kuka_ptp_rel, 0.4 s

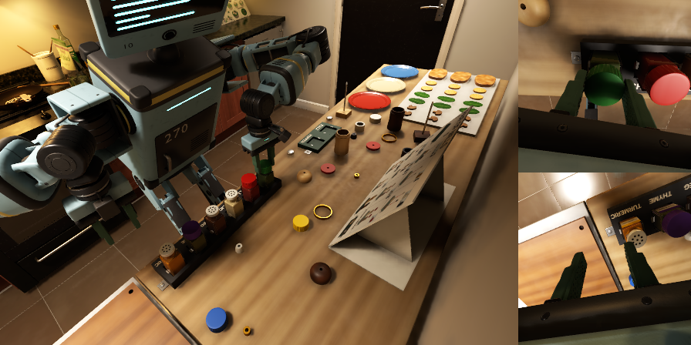R joints 111 84 -64 131 -76 106 -122, 341 -375 1037, 0 1 -100, 16 99 1, 48. L joints 129 23 -102 118 -83 78 82, 385 51 943, 0 0 -100, -20 -98 0, 44. Torso joints 413. Base. Camera 843 -455 1479, -53 56 -64, 77 62 -10

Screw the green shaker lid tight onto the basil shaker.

R: PTP_REL {A1 -0.41, A2 -0.01, A3 -0.36, A4 0.05, A5 -0.38, A6 -0.37, A7 -0.05}
L: PTP_REL {A1 -2.22, A2 0.51, A3 1.47, A4 0.04, A5 -1.45, A6 1.22, A7 -47.11}
L: GRIP(41.5)
SET_torso({t1 2.4})
